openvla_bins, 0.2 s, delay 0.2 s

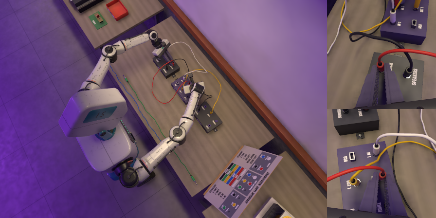R 179 -159 1501, -6 -19 98, 97 -24 1, 13. L 61 -325 1563, 53 57 63, -59 78 -21, 12. Base. Camera 1459, -6 -31 -95

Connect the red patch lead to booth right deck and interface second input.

129 127 127 128 128 128 55 128 128 128 128 128 128 55 128 128 128
